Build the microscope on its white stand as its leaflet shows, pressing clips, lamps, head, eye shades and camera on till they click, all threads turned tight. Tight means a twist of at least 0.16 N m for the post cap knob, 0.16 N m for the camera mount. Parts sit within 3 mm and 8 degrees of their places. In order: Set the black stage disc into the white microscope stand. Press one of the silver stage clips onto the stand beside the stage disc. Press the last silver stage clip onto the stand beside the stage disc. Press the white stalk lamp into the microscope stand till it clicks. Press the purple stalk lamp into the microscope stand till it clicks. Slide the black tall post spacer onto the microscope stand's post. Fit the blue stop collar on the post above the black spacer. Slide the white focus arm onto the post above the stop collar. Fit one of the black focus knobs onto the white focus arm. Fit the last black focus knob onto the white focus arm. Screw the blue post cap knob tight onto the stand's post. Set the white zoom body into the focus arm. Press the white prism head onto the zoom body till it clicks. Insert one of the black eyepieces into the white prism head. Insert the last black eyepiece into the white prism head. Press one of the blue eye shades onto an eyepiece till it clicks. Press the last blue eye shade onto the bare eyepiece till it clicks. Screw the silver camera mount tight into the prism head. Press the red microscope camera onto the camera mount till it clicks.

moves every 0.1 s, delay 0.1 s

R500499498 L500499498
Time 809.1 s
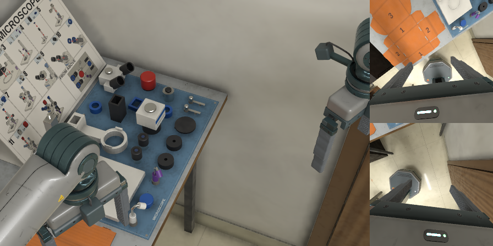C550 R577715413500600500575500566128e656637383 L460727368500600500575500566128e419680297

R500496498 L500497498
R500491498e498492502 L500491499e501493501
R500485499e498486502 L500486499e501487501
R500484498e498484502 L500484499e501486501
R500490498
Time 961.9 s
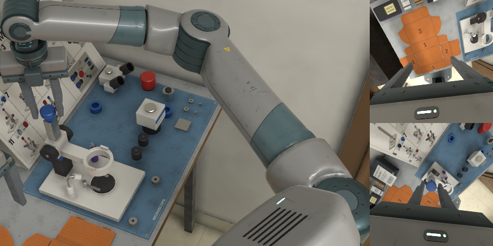C550 R426734450500600500594500535044e510682453 L416723373500600500554500584128e396676293

R500499499500428500500
R500499499500427500500e497500498
R500499499500427500500
R501499498501427500500
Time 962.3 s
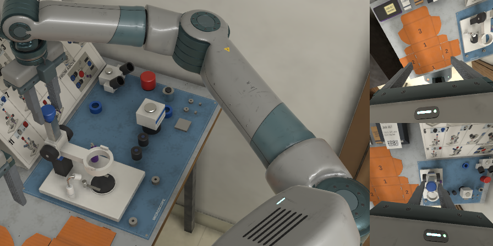C550 R425734451500600500538500592044e510682453 L415723373500600500554500584128e396675293

R501498498501428500500
R501498498501428500500
R501499499500428499500e495499497
R501499499500428499500
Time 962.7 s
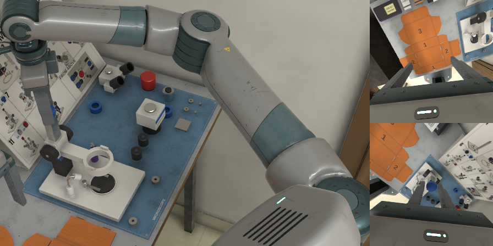C550 R425734450500600500458500591044e510682453 L416723373500600500554500584128e396675293

R501499499500428500500
R500498498500427500500
R501499499500427500500e496499498
R501499499500427500500
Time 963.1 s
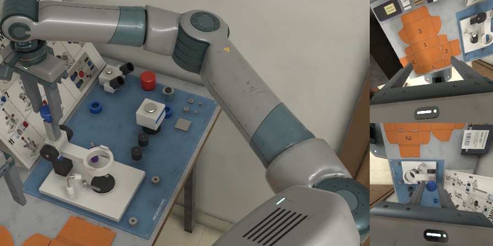C550 R425734450500600500405500531044e509682453 L416723373500600500554500584128e396676293

R501499499500428500500
R500498499500428500500
R500499498500428500500e496500498
R500499498500428500500
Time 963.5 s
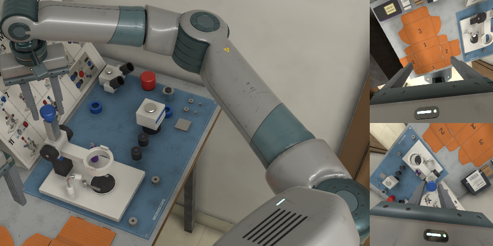C550 R425734451500600500413500451044e509682453 L416723373500600500554500584128e396676293

R501499498500428500500
R501499499500427500500
R501499499500440500500
R501499499500462500500
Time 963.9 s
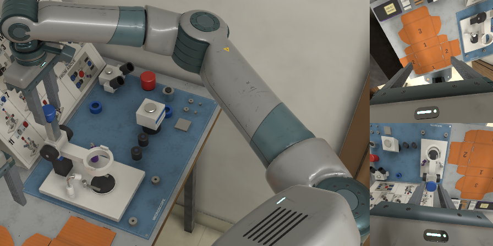C550 R425734450500600500475500403044e509682453 L416723373500600500554500584128e396675293

hold
R501499499500494500500
R501499499500499500483
hold
